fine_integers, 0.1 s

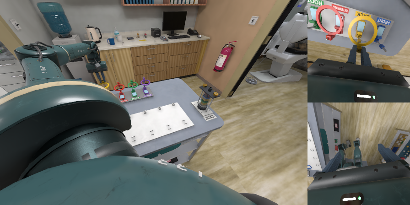R 351 -224 359, 0 0 -100, 0 -100 0, 110. L 254 752 162, -1 0 -100, -91 40 1, 14. Base. Head 46 44. Camera 86 59 545, 50 52 -69, 72 -69 0
35122,-22421,35883,-31411,-1,-3,11000,25366,75237,16183,17097,-26228,-65,1396,0,0,0,8108,7672

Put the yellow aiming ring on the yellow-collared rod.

35131,-22403,35881,-31414,-3,0,11000,25362,75089,16083,17144,-26299,-97,697,-4,6,0,8105,7672
